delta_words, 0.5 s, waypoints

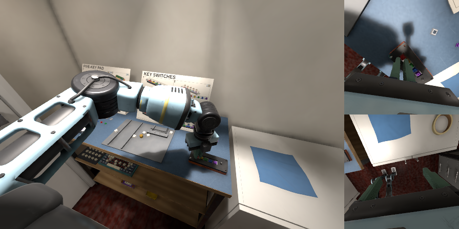R 454 269 80, 0 100 0, 95 0 -32, 110. L 109 427 288, 0 100 0, 97 0 25, 9. Base. Camera 470, 0 60 80, 100 0 0

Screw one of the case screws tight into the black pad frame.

R right 0 L right 16 away 2 cw 34 open 1 B500500500
